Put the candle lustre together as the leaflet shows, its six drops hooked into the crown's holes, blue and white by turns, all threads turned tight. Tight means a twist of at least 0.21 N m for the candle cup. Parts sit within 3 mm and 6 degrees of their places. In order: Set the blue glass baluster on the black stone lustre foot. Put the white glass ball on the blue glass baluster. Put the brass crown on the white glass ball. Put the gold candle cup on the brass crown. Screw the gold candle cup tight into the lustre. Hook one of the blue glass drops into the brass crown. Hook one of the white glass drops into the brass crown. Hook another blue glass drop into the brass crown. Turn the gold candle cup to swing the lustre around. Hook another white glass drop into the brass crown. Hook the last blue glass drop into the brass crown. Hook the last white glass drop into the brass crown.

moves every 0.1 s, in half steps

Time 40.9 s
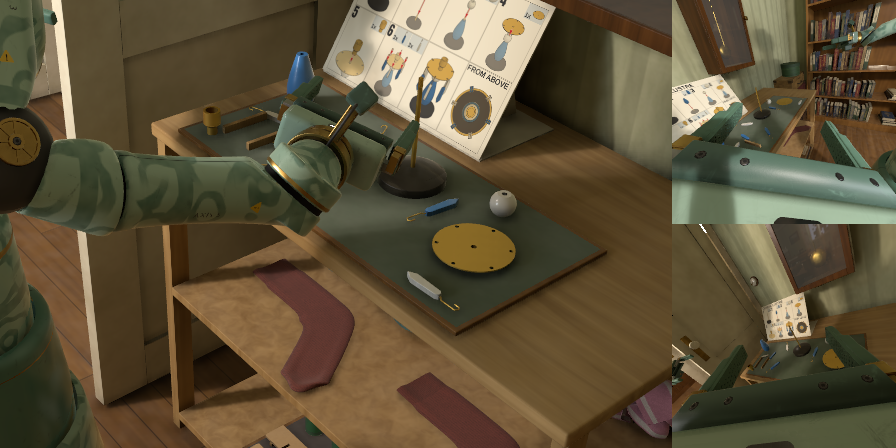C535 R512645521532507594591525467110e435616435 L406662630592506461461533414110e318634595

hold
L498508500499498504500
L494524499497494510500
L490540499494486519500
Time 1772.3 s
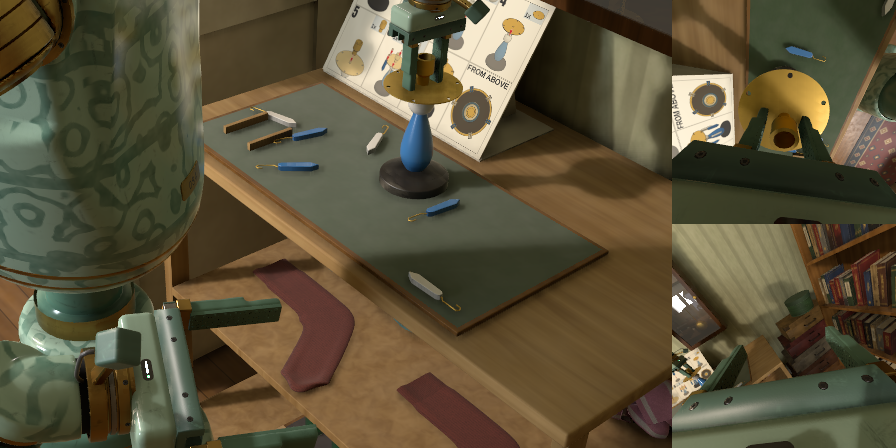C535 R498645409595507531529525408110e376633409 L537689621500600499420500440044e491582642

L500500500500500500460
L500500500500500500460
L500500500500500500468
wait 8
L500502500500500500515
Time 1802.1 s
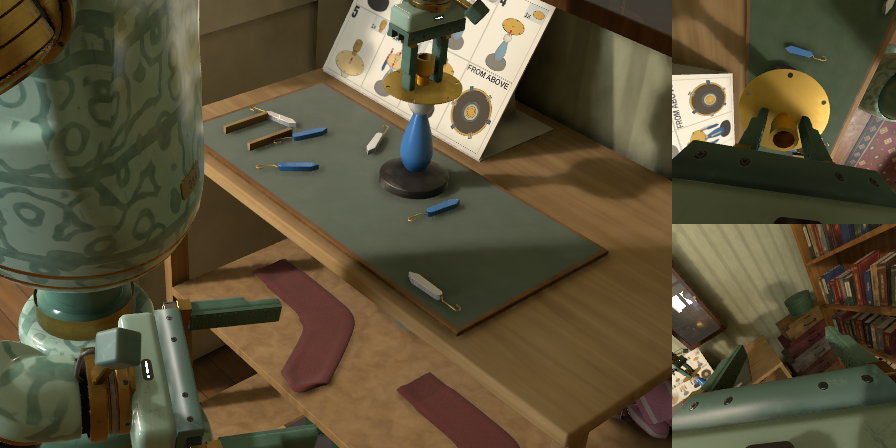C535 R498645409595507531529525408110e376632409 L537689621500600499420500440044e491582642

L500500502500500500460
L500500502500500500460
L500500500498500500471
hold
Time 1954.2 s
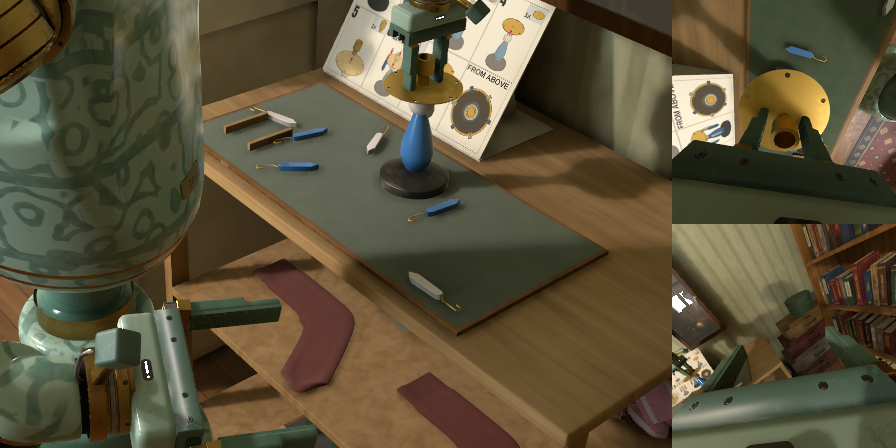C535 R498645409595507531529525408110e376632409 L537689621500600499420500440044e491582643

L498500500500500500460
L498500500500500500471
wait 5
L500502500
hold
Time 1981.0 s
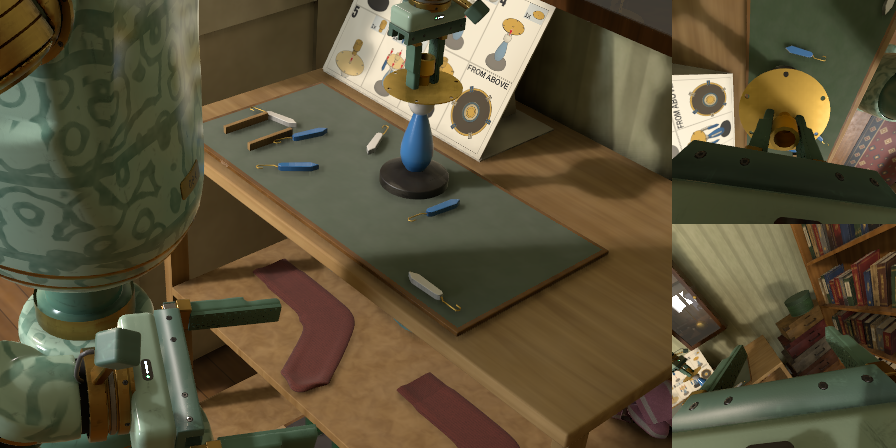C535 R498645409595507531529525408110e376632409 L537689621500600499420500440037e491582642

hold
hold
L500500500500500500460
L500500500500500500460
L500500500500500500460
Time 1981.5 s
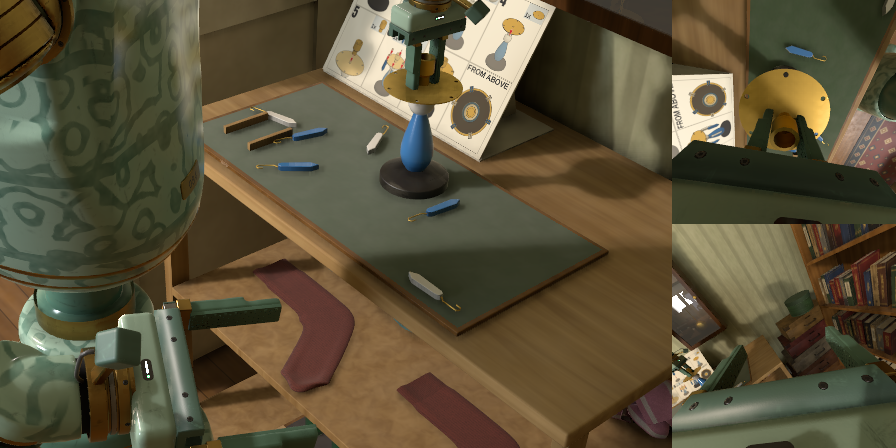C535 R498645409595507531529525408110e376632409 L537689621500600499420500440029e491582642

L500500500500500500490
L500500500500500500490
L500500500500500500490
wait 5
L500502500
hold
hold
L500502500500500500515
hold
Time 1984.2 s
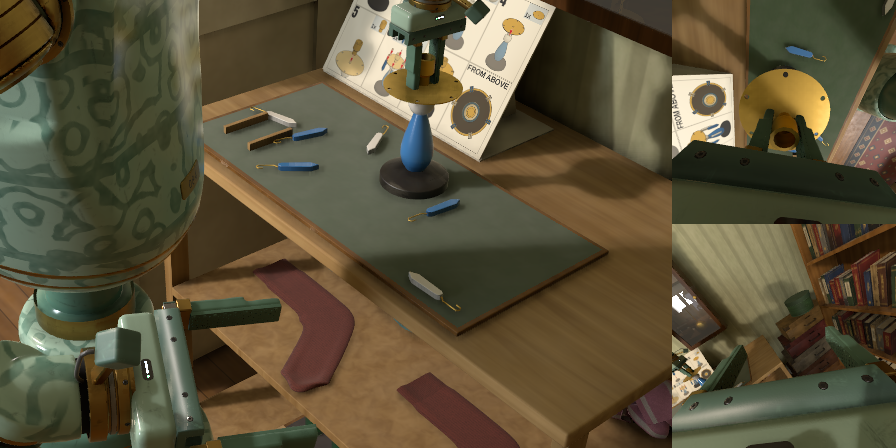C535 R498645409595507531529525408110e376632409 L537689621500600499420500440029e491582642

hold
L500502500500500500515
hold
hold
hold
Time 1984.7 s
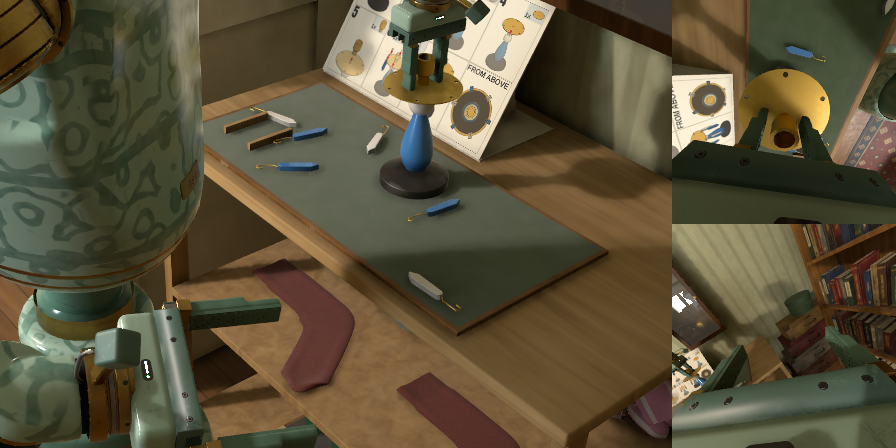C535 R498645409595507531529525408110e376632409 L537689621500600499420500440044e491582642

L500500502500500500460
L500500502500500500460
L498500500500500500460
L500502500500500500490
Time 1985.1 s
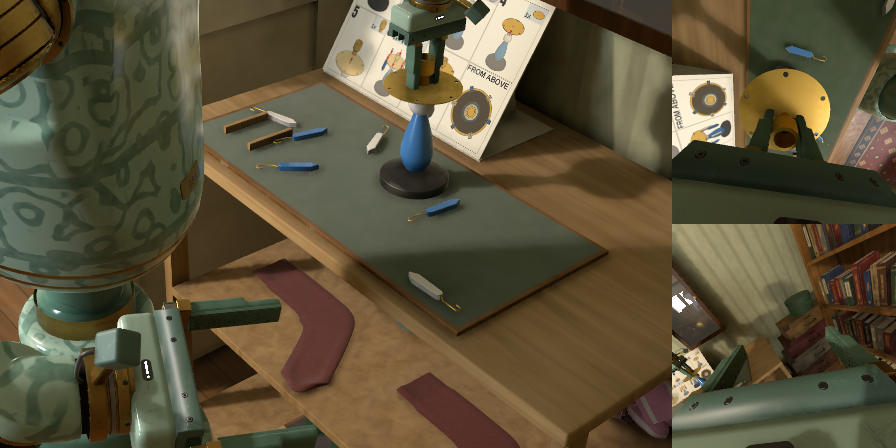C535 R498645409595507531529525408110e376632409 L537689621500600499420500440029e491582642

L500500500500500500490
L500500500500500500490
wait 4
L500502500
hold
hold
L500502500500500500515
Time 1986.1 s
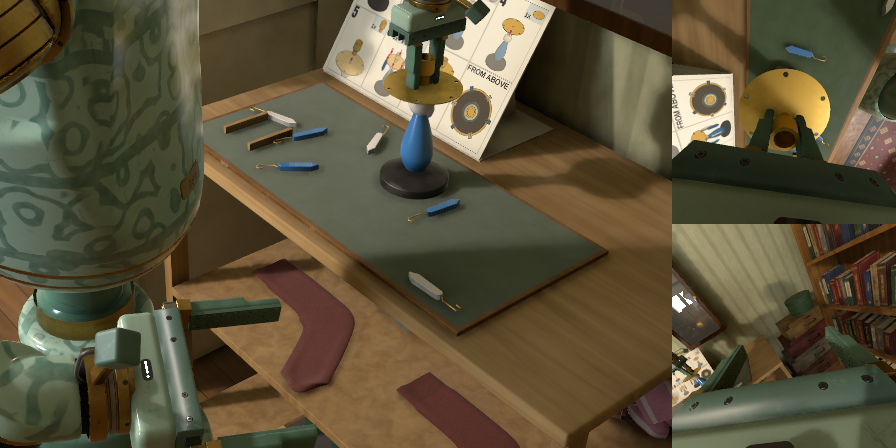C535 R498645409595507531529525408110e376632409 L537689621500600499420500440031e491582642

hold
hold
hold
L498500500500500500460
L498500500500500500460
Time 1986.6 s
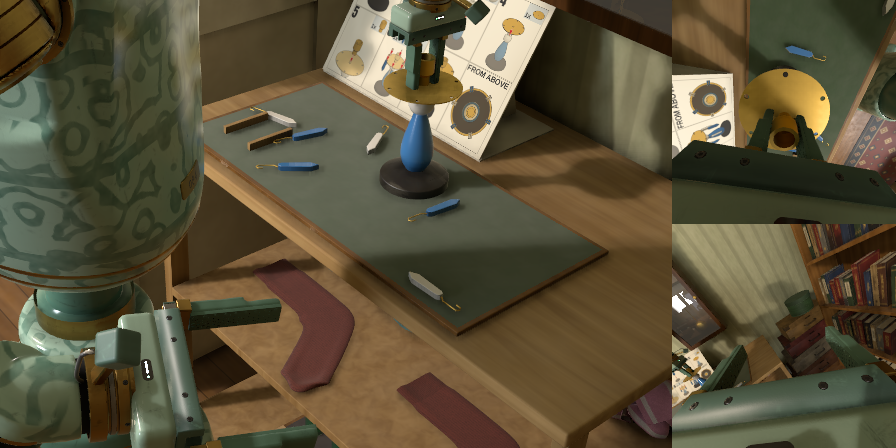C535 R498645409595507531529525408110e376632409 L537689621500600500420500440029e491582642

L500502500498500498470
hold
L500502500500500500500
hold
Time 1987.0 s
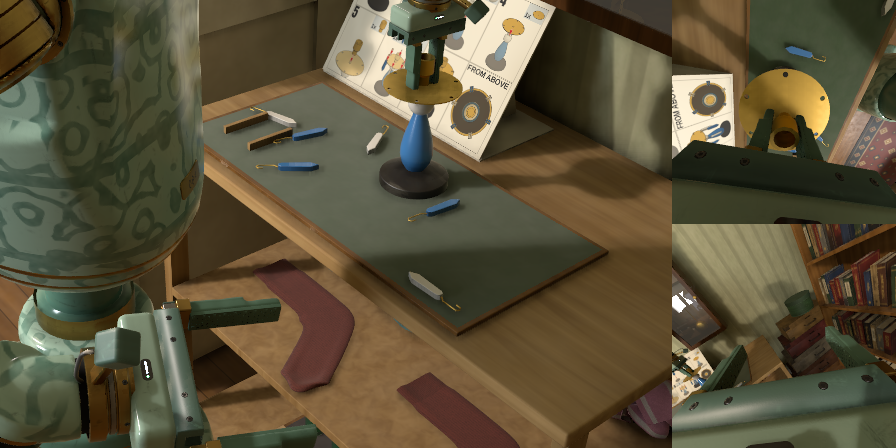C535 R498645409595507531529525408110e376632409 L537689621500600499420500440029e491582643

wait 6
L500502500500500500515
hold
hold
L500500502
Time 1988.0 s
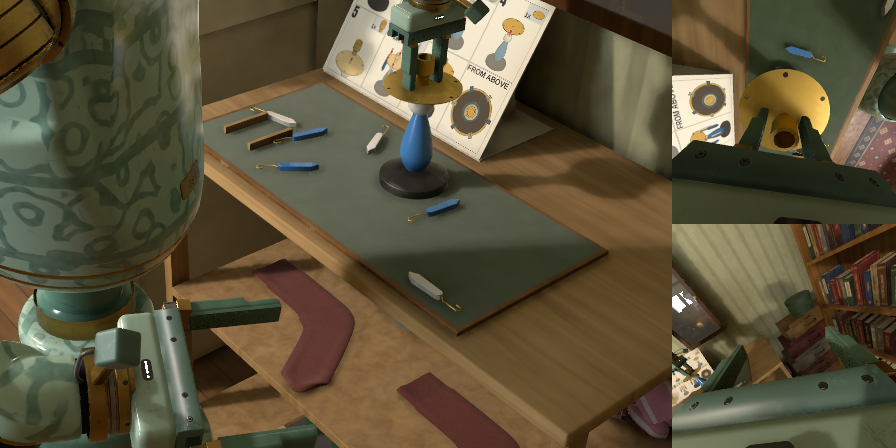C535 R498645409595507531529525408110e376632409 L537689621500600499420500440044e491582642

L500500502500500500460
L500500500500500500460
L500500500500500500460
L500500500500500500490
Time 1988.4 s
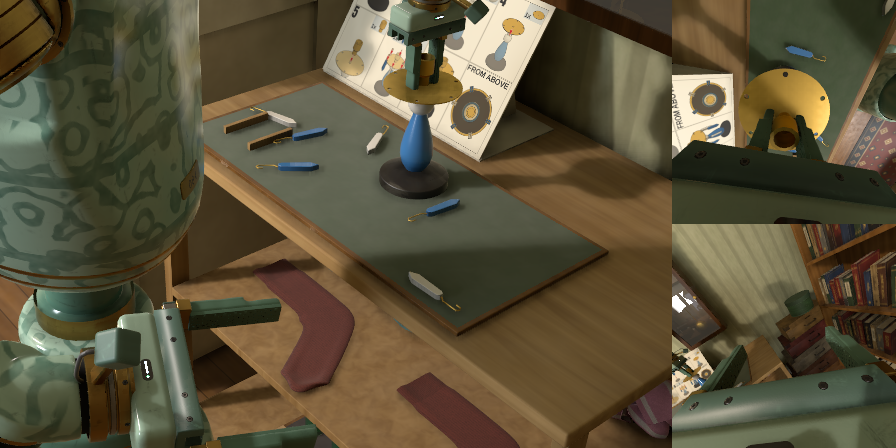C535 R498645409595507531529525408110e376632409 L537689621500600499420500440029e491582642

L500500500500500500490
L500500500500500500490
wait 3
L500502500
hold
hold
L500502500500500500515
hold
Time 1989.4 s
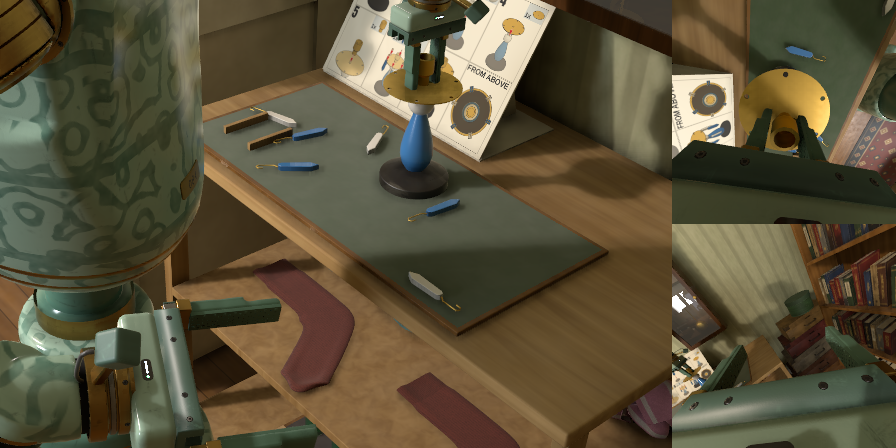C535 R498645409595507531529525408110e376632409 L537689621500600499420500440043e491582642

hold
hold
L500500500500500500460
L500500500500500500460
L500500500500500500465
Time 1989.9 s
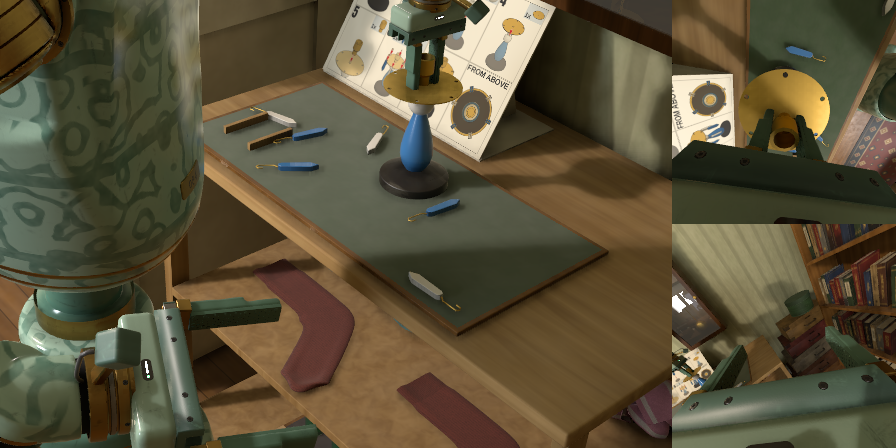C535 R498645409595507531529525408110e376632409 L537689621500600499420500440029e491582642

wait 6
L500502502
hold
hold
hold
L500502500500500500515
hold
hold
hold
hold
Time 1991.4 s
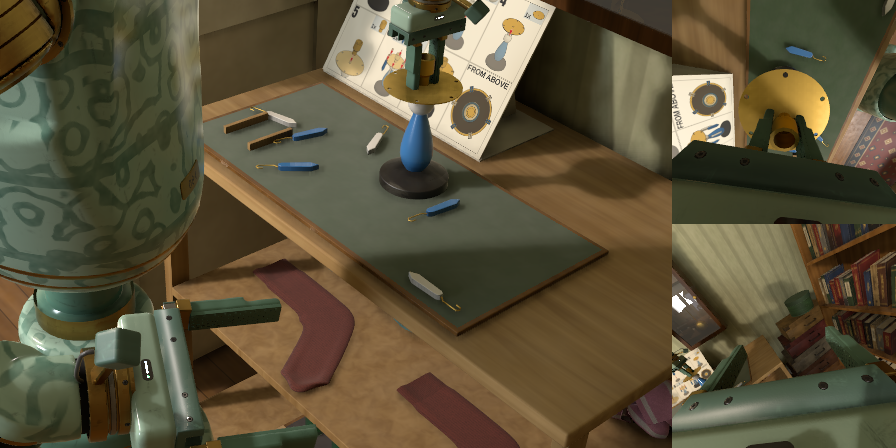C535 R498645409595507531529525408110e376632409 L537689621500600499420500440037e491582642

hold
L498500502500500500460
L498500502500500500460
L500500500500500500460
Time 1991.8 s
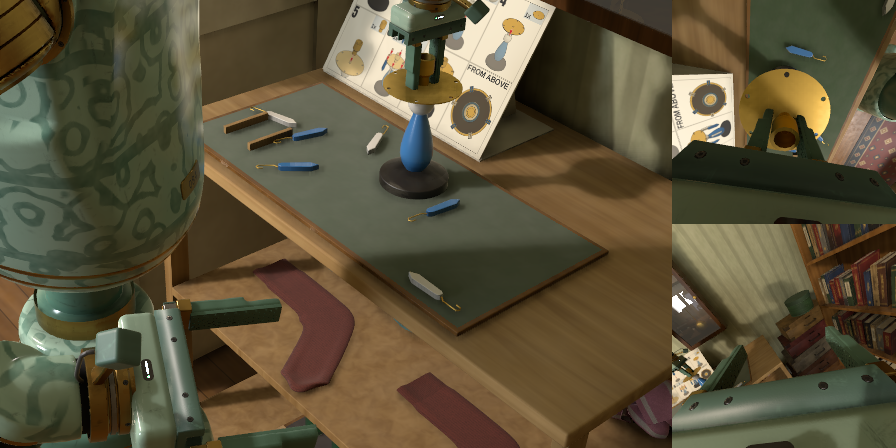C535 R498645409595507531529525408110e376632409 L537689621500600499420500440029e491582642

L500500500500500500490
L500500500500500500490
L500500500500500500490
hold
hold
L500502500
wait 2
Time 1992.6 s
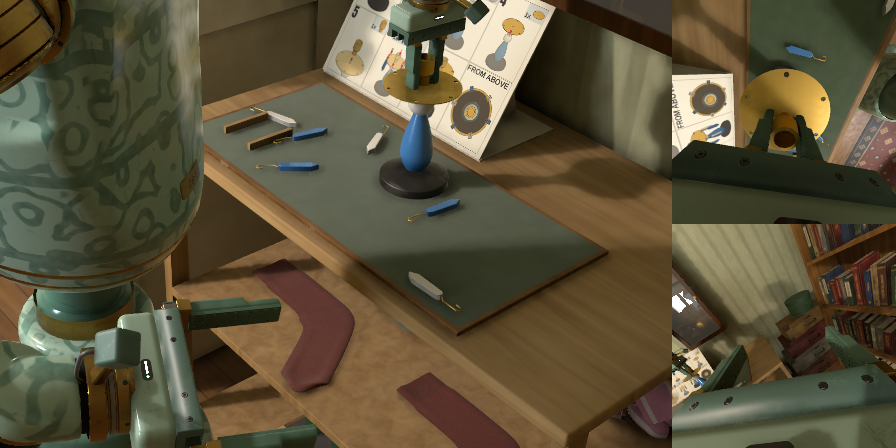C535 R498645409595507531529525408110e376632409 L537689621500600499420500440029e491582642

L500502500500500500515
hold
hold
hold
L500500500498500500460
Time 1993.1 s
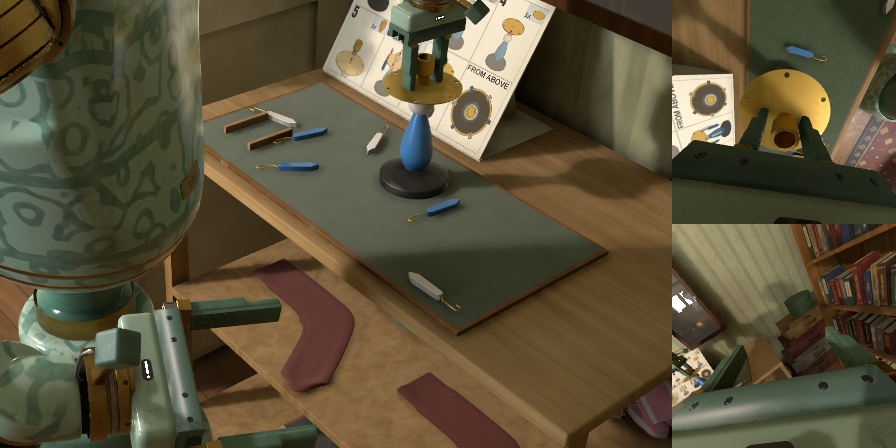C535 R498645409595507531529525408110e376632409 L537689621500600499420500440044e491582642

L500500500498500500460
L500502500500500500470
hold
hold
hold
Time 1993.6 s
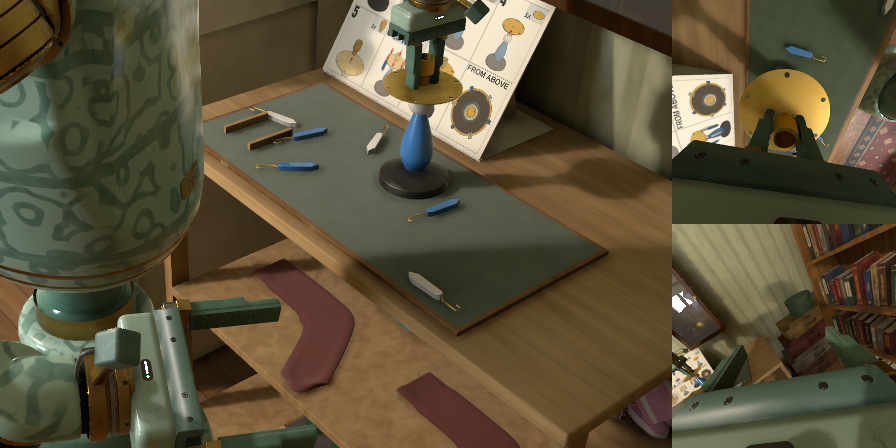C535 R498645409595507531529525408110e376632409 L537689621500600499420500440029e491582642

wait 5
L500502502500500500515
hold
hold
hold
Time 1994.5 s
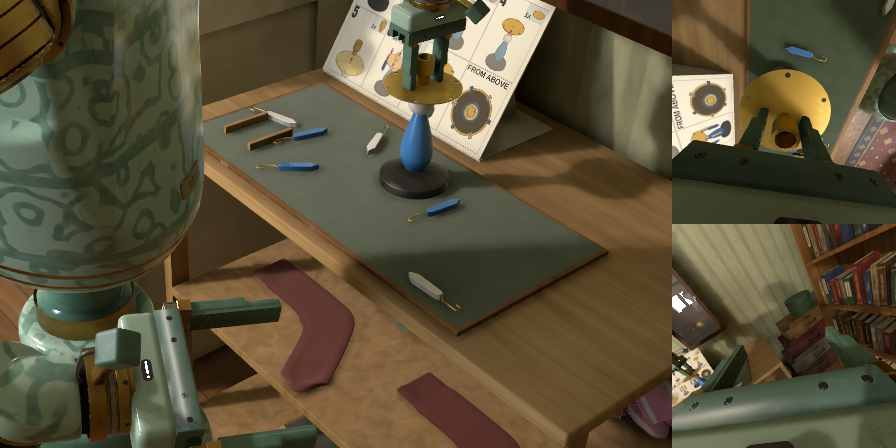C535 R498645409595507531529525408110e376632409 L537689621500600499420500440044e491582642

L498500500500500500460
L498500500500500500460
L500500500500500500460
L500502500500500500490
L500502500500500500490
L500502500500500500490
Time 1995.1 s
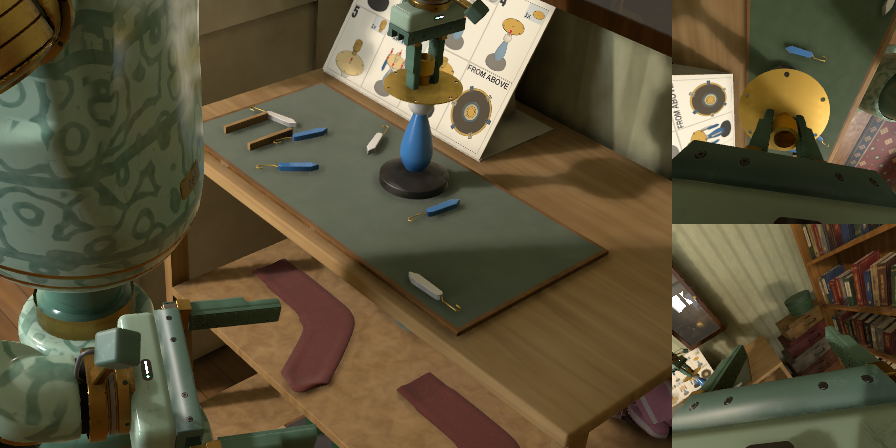C535 R498645409595507531529525408110e376632409 L537689621500600499420500440029e491582642

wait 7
L500502500500500500515
hold
hold
hold
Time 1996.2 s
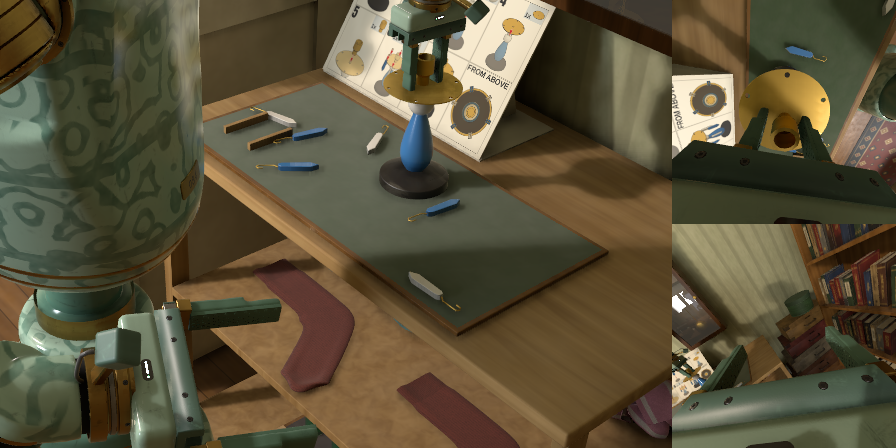C535 R498645409595507531529525408110e376632409 L537689621500600499420500440044e491582642

L500500500500500500460
L500500500500500500460
L500500500500500500464
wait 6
L500502500
hold
hold
L500502502500500500515
hold
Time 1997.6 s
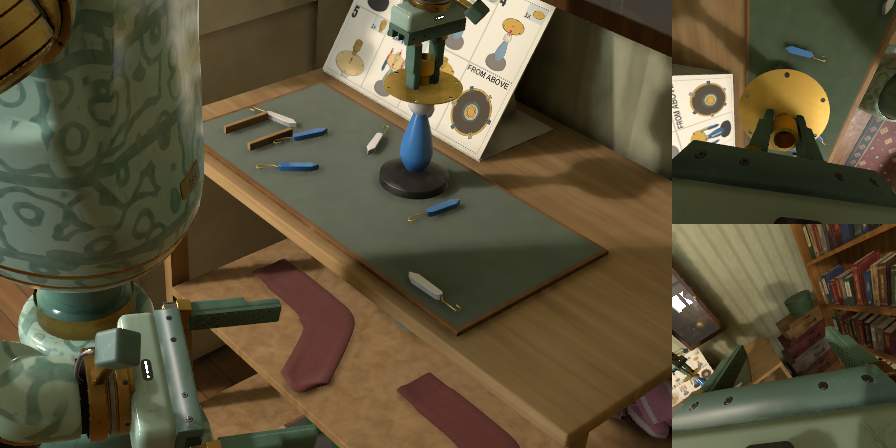C535 R498645409595507531529525408110e376632409 L537689621500600499420500440029e491582642

hold
hold
hold
hold
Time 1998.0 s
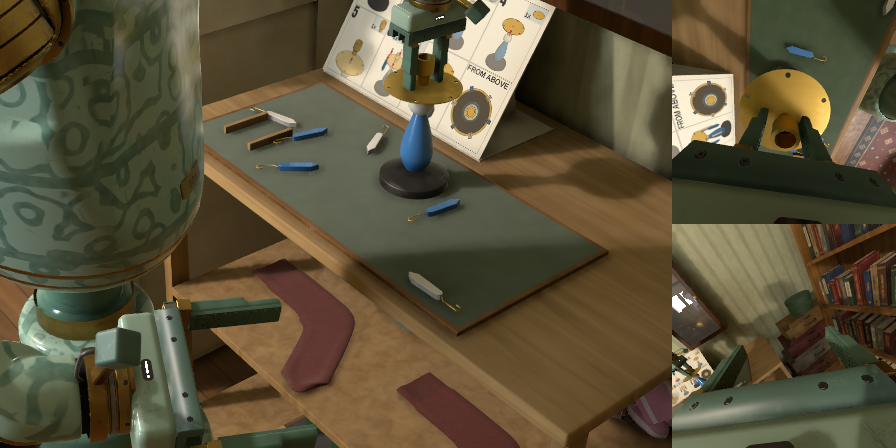C535 R498645409595507531529525408110e376632409 L537689622500600499420500440044e491582642

L498500500500500500460
L498500500500500500460
L500500500498500500461
hold
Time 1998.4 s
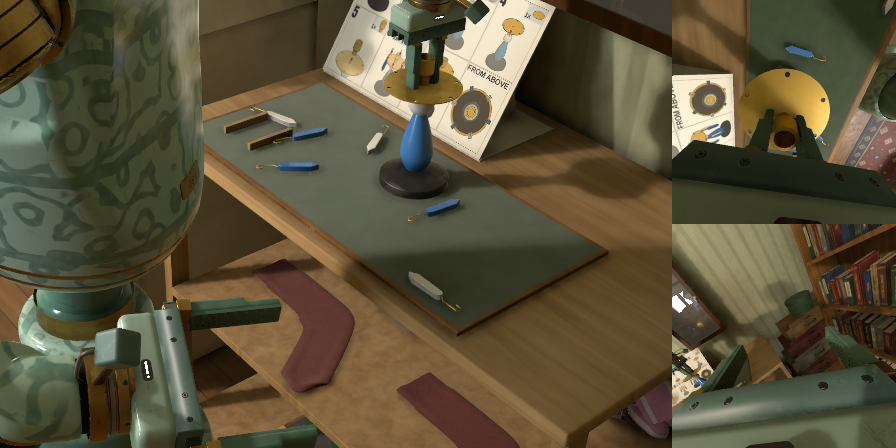C535 R498645409595507531529525408110e376632409 L537689621500600499420500440029e491582642

L500502500
hold
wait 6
L500502500500500500515
hold
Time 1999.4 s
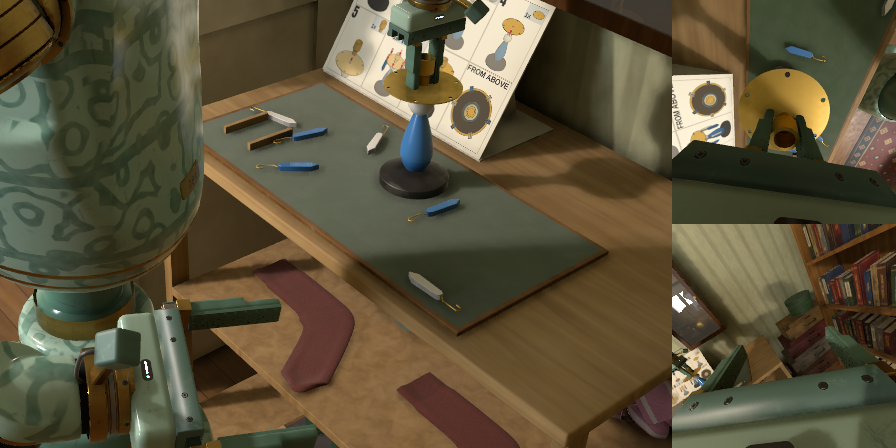C535 R498645409595507531529525408110e376632409 L537689621500600499420500440034e491582642

hold
hold
L500500500500500500460
L500500500500500500460
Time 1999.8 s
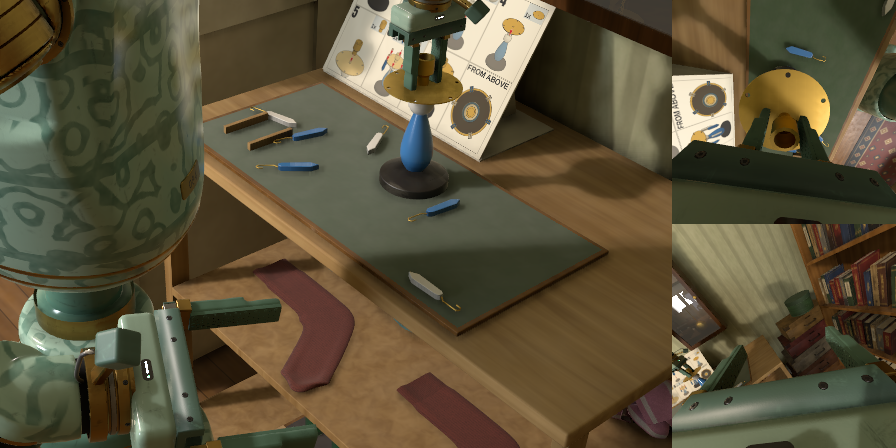C535 R498645409595507531529525408110e376632409 L537689621500600499420500440029e491582642

L500500500500500500471
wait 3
L500502500
hold
hold
L500502500500500500515
hold
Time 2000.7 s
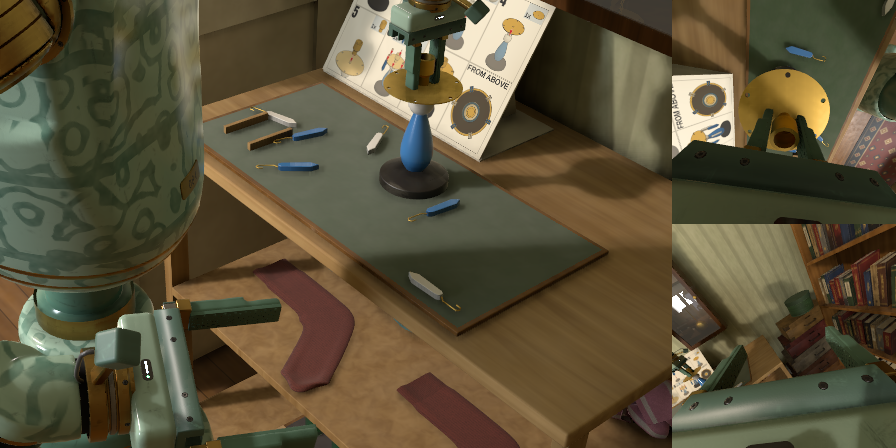C535 R498645409595507531529525408110e376632409 L537689621500600499420500440043e491582642

hold
hold
L498500500500500500460
L498500500500500500460
L500502500500500500468
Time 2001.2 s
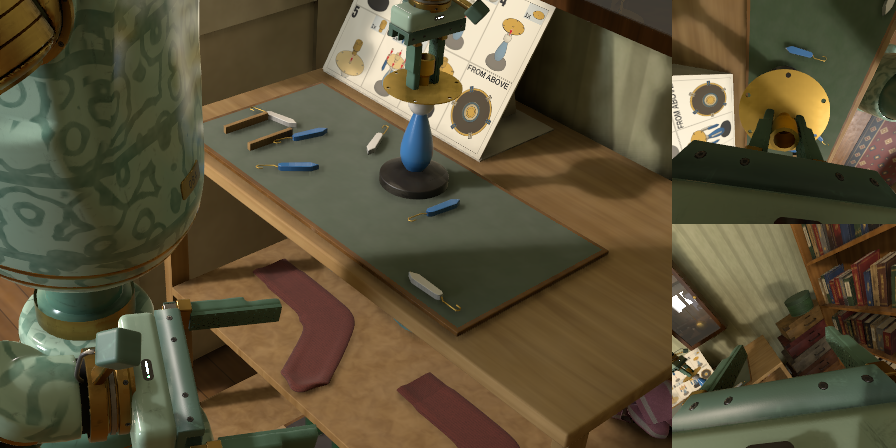C535 R498645409595507531529525408110e376632409 L537689621500600499420500440029e491582642

hold
hold
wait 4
L500502500500498500515
hold
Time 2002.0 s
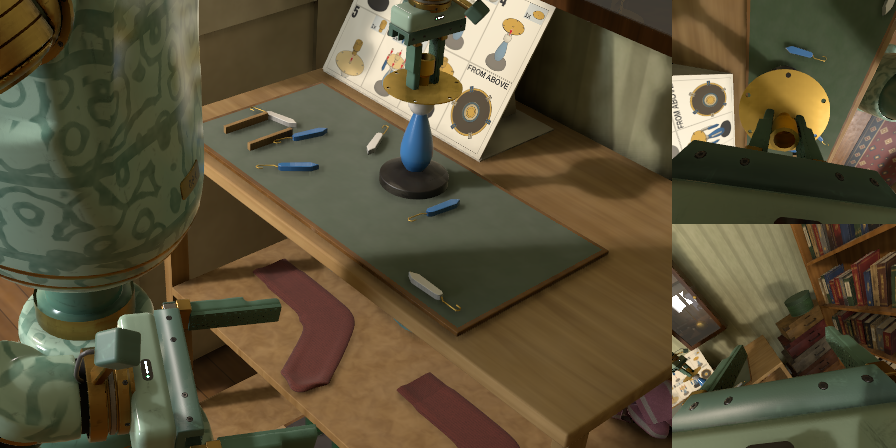C535 R498645409595507531529525408110e376632409 L537689621500600499420500440040e491582642

hold
hold
L498500500498500500460
L498500500498500500460
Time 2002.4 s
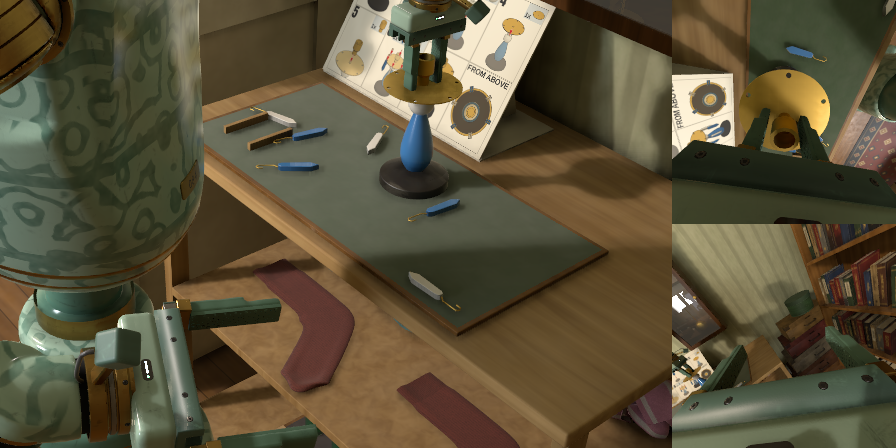C535 R498645409595507531529525408110e376632409 L537689621500600499420499440029e491582642

L500502502500500500471
hold
hold
hold
hold
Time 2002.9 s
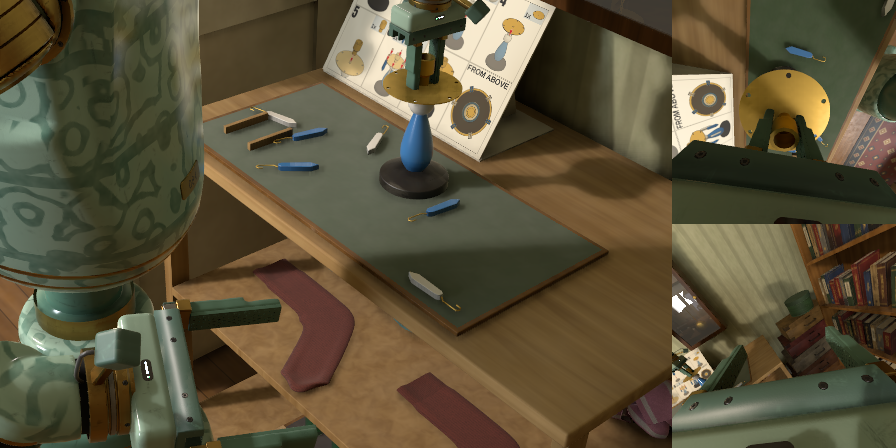C535 R498645409595507531529525408110e376632409 L537689621500600499420499440029e491582642

hold
hold
hold
hold
L500502502500500500515
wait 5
L498500500
hold
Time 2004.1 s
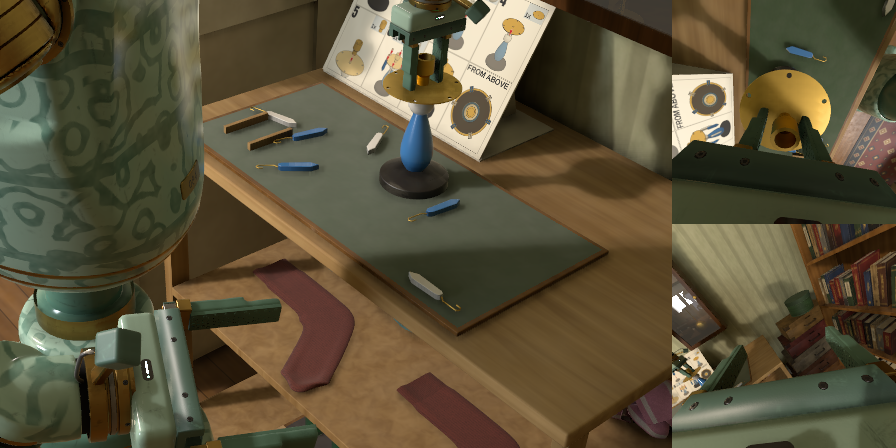C535 R498645409595507531529525408110e376632409 L537689621500600499420500440044e491582642

L500500500500500500460
L500500500500500500460
L500500500500500500460
hold
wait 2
